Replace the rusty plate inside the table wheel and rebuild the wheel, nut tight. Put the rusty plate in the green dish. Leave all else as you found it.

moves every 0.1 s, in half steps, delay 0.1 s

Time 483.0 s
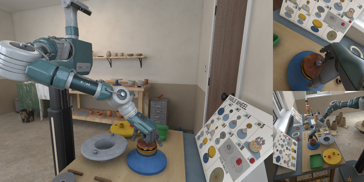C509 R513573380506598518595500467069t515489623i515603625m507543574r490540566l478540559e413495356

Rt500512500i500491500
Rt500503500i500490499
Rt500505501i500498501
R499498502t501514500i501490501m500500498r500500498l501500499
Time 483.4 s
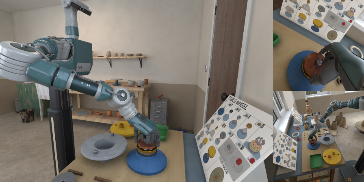C509 R513574380506598518595500467051t515502624i515592625m507543574r490540566l478540559e414496356

Rt501523500i501484501m500500497r500500497l501500497
Rt501523499i501481500m500500497
Rt501523499i501480500m500500497r500500497
Rt501522499m500500497r500500497l500500498
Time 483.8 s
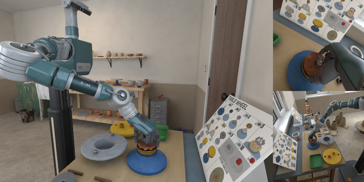C509 R513574380506598518595500467048t515504624i515591626m507543571r490540563l479540556e414496356

R499490502m500500497l500500498
R499472502m500500497r500500497l500501498
R501448503
R501430503m500500497r500501497l500501498
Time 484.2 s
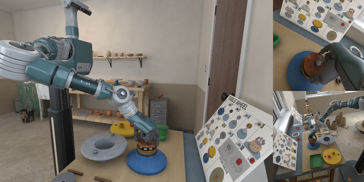C509 R513571380506598518595500468048t514504624i515591626m507543567r490540560l479540554e413495356

R506428518500496500500e501468494
R515438544500486500500
R524460571502474501500m500501498r500501498l500501498
R529486591502466501500
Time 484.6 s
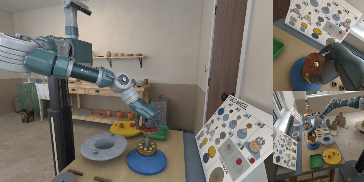C509 R515559385505598518596500473048t514504624i515591626m507543565r490541558l478541552e413490354

R532502597500464500500
R531508602500464500500t503522499m500501499r499502499e560510525
R531506602501464498500e568504530
R533506603501462498500
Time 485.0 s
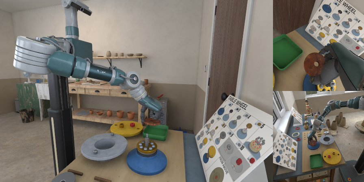C509 R521560405500598519600501498049t514504624i515591626m507545563r490543556l478542551e424491358

R533504603501462498500
R531506602500464500500
R530512599500464500500
R530526596500464500500
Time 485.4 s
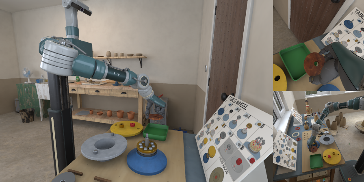C509 R528561425495598518597500524049t515504625i515591626m507545563r490543556l478542551e438493366

R527548582501470498500
R517568560501478498500e540544553
R507574535500488500500e524540541
R501562517e513534529
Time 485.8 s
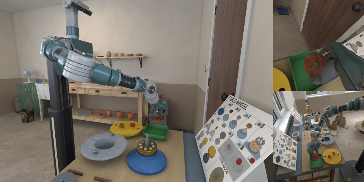C509 R533573440491598518590500543049t515504625i515591626m507545563r490543556l478542551e449500377

R499538506e504526517
R496516502e500514507
R499500502e501504503
Re502500501
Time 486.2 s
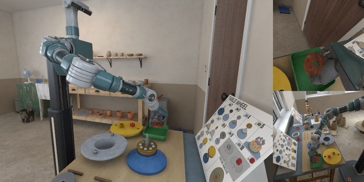C509 R533580440491598517590500543049t515504625i515591626m507545563r490543556l478542551e450504381

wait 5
R498496503
hold
hold
R497496501
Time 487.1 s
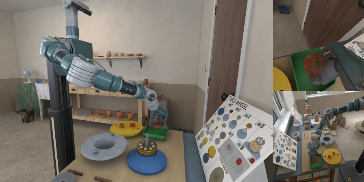C509 R533580441491598517590500543049t515504625i515591626m507545563r490543556l478542551e450504381

hold
R499498502
R496512502
R494528501
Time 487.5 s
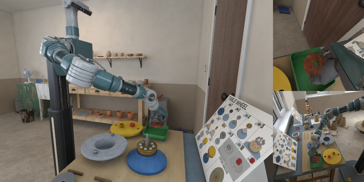C509 R533580440491598517590500543049t515504625i515591626m507545563r490543556l478542551e450504381

R493544500
R494546499
R496540500
R497526501
